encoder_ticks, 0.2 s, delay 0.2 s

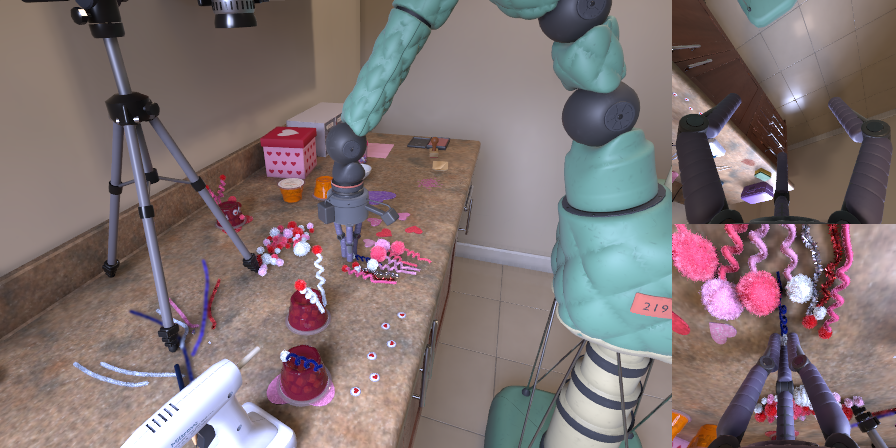R joints 66 5 32 94 -16 31 11, 210 -605 13, -1 0 -100, 91 41 0, 10. L joints -34 29 8 83 -17 72 41, 491 -63 292, 0 0 -100, 0 100 0, 102. Torso joints 295. Camera 877 -346 482, -80 -35 -48, -38 93 -4
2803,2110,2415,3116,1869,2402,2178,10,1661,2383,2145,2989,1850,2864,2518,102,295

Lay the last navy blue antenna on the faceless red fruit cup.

2819,2137,2389,3075,1893,2437,2137,9,1661,2383,2145,2990,1850,2864,2518,102,295
